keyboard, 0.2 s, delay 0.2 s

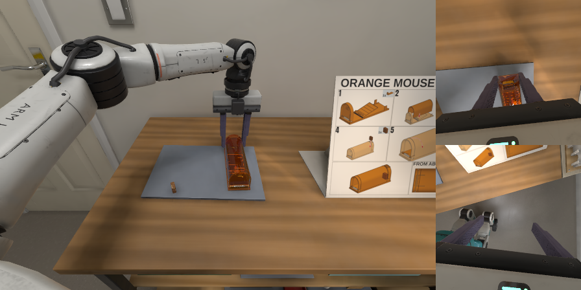R 439 89 48, 0 100 0, 92 0 -40, 128. L 50 339 460, 0 100 0, 100 0 3, 53. Base. Head 24 37. Camera 1186, 0 61 80, 100 0 0

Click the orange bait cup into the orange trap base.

L> z15
